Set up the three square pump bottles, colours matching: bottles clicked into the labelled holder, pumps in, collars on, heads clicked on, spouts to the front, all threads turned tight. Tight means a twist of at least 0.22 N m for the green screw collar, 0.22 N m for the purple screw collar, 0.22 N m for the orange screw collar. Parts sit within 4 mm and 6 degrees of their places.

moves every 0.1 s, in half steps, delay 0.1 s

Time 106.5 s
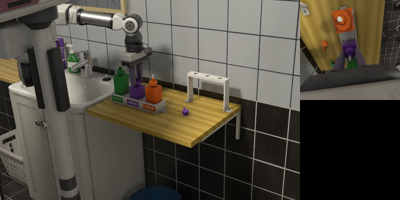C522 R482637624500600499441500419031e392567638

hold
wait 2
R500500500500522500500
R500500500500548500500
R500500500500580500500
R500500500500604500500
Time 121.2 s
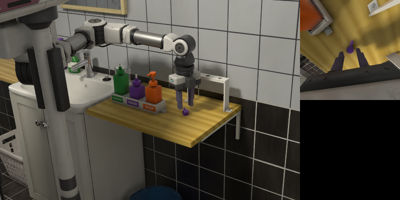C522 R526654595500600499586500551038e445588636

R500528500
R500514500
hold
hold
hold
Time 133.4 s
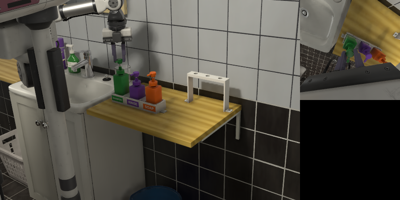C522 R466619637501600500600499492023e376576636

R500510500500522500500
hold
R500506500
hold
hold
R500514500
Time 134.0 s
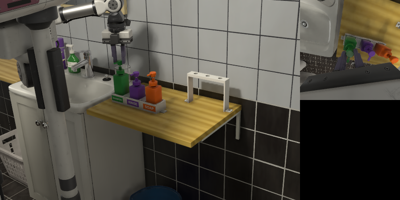C522 R466620637501600500598499479023e376578636

R500522500
R500526500
R500530500
R500534500
R500538500
hold
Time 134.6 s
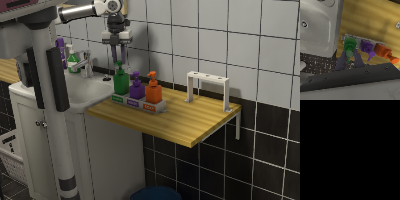C522 R466620637501600501598499479023e376578636

hold
R500528500
R500518500
R500508500e499490498
R500500500e500478496
R500498500
hold
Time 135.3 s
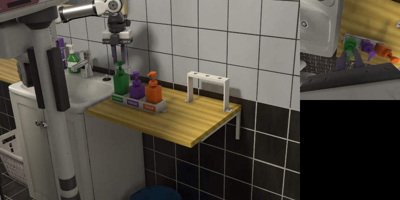C522 R466620637500600500598500479023e376576636

hold
hold
R500498500500500500515
hold
hold
hold
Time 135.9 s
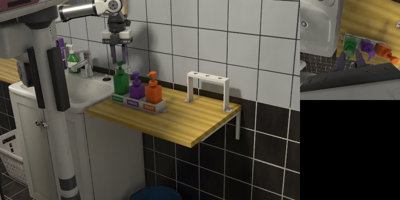C522 R466620637501600500598499479037e375575636

R500498500500500500540
R499490498500500500540
R497478495500500500538
R491462482
R485450467
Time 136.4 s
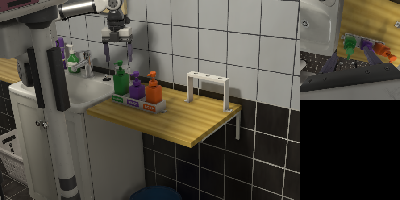C522 R465616636501600500598499479090e375573635

R477446451
R474452446
R477466451
R484480466
R491492482
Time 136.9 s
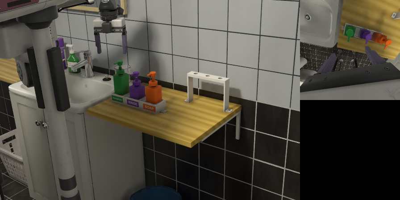C522 R460605624501600500598499479090e371568632

hold
hold
R500500500
hold
hold
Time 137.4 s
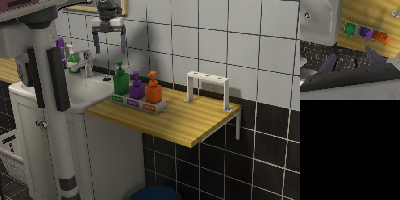C522 R459605623501600500598499479090e371567631

hold
hold
hold
hold
hold
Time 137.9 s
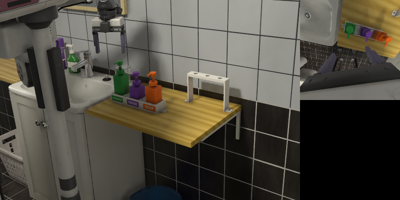C522 R459605624501600500598499479090e371567631

done
